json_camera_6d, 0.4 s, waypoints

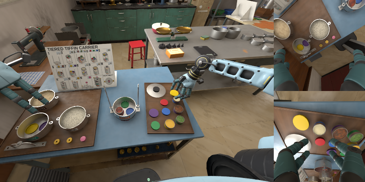R 240 11 632, -32 64 70, 12 76 -63, 54, tips 19 -35 131, 19 35 131, -19 35 131, -19 -35 131. L -380 24 364, 0 67 75, 88 35 -31, 112, tips 19 86 119, 19 -87 118, -19 -85 119, -19 86 119. Base. Head -15 48. Camera 581, 0 -67 -75
{"right": {"position": [0.240, 0.011, 0.632], "rotation": [0.941, 0.115, 0.319, 0.122, 0.763, -0.635], "gripper": 0.054, "thumb": [0.019, -0.035, 0.131], "index": [0.019, 0.035, 0.131], "middle": [-0.019, 0.035, 0.131], "ring": [-0.019, -0.035, 0.131]}, "left": {"position": [-0.380, 0.024, 0.364], "rotation": [0.468, -0.658, 0.590, 0.884, 0.351, -0.310], "gripper": 0.112, "thumb": [0.019, 0.086, 0.119], "index": [0.019, -0.087, 0.118], "middle": [-0.019, -0.085, 0.119], "ring": [-0.019, 0.086, 0.119]}, "base": [0.000, 0.000, 0.000], "head": [-0.258, 0.839]}

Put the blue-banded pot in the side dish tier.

{"right": {"position": [0.240, 0.047, 0.674], "rotation": [0.941, 0.119, 0.318, 0.117, 0.765, -0.634], "gripper": 0.054, "thumb": [0.019, -0.035, 0.131], "index": [0.019, 0.035, 0.131], "middle": [-0.019, 0.036, 0.131], "ring": [-0.019, -0.036, 0.131]}, "left": {"position": [-0.380, 0.024, 0.364], "rotation": [0.468, -0.657, 0.590, 0.884, 0.351, -0.310], "gripper": 0.112, "thumb": [0.019, 0.087, 0.118], "index": [0.019, -0.086, 0.119], "middle": [-0.019, -0.086, 0.118], "ring": [-0.019, 0.087, 0.118]}, "base": [0.000, 0.000, 0.000], "head": [-0.258, 0.839]}
